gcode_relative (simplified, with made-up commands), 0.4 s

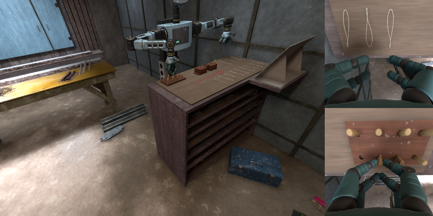R 344 -284 941, 0 0 -100, 1 -100 0, 6, tips 19 -8 130, 19 14 131, -19 7 131, -19 -4 131. L 343 358 1024, 0 0 -100, 0 -100 0, 34, tips 19 25 109, 19 -25 110, -19 -25 110, -19 25 110. Base. Camera 1301 -957 1403, -71 41 -57, 55 83 -8

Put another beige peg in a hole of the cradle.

T1 G91 G1 X3.8 Y5.3 Z41.0 A0.0 B0.0 C0.0 S0.0
T2 G91 G1 X0.0 Y0.0 Z0.0 A0.0 B0.0 C0.0 S34.3
